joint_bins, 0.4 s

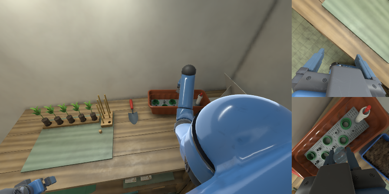R joints 50 38 87 -5 -110 17, 449 -679 199, 10 -25 -96, -94 -35 -1, 36. L joints 1 0 133 1 -108 -1, 469 221 148, 43 0 -91, 0 -100 0, 94. Torso joints 661. Base. Camera 95 -52 792, 57 -46 -68, -62 -78 0

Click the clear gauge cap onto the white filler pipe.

154 162 64 127 153 138 70 128 128 128 128 128 128 255 128 128 128 128
